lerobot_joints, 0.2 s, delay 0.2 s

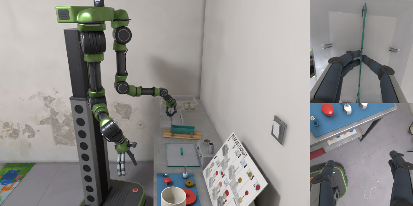R joints 55 -17 109 32 -100 38, 321 -439 917, 32 -28 -91, -16 -96 24, 126, tips 0 -75 146, 12 74 147, -12 74 147. L joints 33 -10 91 9 -40 150, 401 443 846, -3 19 -98, 98 20 1, 0, tips 0 7 145, 12 -8 146, -12 -7 146. Torso joints 786. Base. Camera 693 -1421 1672, -21 91 -36, 98 22 -1
{"right_j1.pos": 54.8, "right_j2.pos": -16.6, "right_j3.pos": 109.3, "right_j4.pos": 31.6, "right_j5.pos": -99.5, "right_j6.pos": 38.5, "right_grip.pos": 100, "right_thumb_x.pos": 0.0, "right_thumb_y.pos": -74.9, "right_thumb_z.pos": 145.6, "right_index_x.pos": 11.5, "right_index_y.pos": 73.7, "right_index_z.pos": 146.7, "right_middle_x.pos": -11.5, "right_middle_y.pos": 73.7, "right_middle_z.pos": 146.7, "left_j1.pos": 32.6, "left_j2.pos": -9.9, "left_j3.pos": 91.4, "left_j4.pos": 8.7, "left_j5.pos": -40.3, "left_j6.pos": 150.1, "left_grip.pos": 0, "left_thumb_x.pos": 0.0, "left_thumb_y.pos": 6.8, "left_thumb_z.pos": 145.2, "left_index_x.pos": 11.5, "left_index_y.pos": -7.6, "left_index_z.pos": 146.2, "left_middle_x.pos": -11.5, "left_middle_y.pos": -7.1, "left_middle_z.pos": 145.7, "t1.pos": 786.5, "forward.pos": 0.0, "left.pos": 0.0, "turn_left.pos": 0.0}

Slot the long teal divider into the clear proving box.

{"right_j1.pos": 54.8, "right_j2.pos": -16.6, "right_j3.pos": 109.3, "right_j4.pos": 31.6, "right_j5.pos": -99.5, "right_j6.pos": 38.5, "right_grip.pos": 100, "right_thumb_x.pos": 0.0, "right_thumb_y.pos": -74.8, "right_thumb_z.pos": 145.6, "right_index_x.pos": 11.5, "right_index_y.pos": 73.6, "right_index_z.pos": 146.8, "right_middle_x.pos": -11.5, "right_middle_y.pos": 73.6, "right_middle_z.pos": 146.8, "left_j1.pos": 32.7, "left_j2.pos": -9.8, "left_j3.pos": 91.3, "left_j4.pos": 8.8, "left_j5.pos": -40.3, "left_j6.pos": 150.0, "left_grip.pos": 3, "left_thumb_x.pos": 0.0, "left_thumb_y.pos": 11.3, "left_thumb_z.pos": 145.6, "left_index_x.pos": 11.5, "left_index_y.pos": -11.4, "left_index_z.pos": 146.4, "left_middle_x.pos": -11.5, "left_middle_y.pos": -11.0, "left_middle_z.pos": 146.0, "t1.pos": 786.4, "forward.pos": 0.1, "left.pos": -0.1, "turn_left.pos": 0.0}
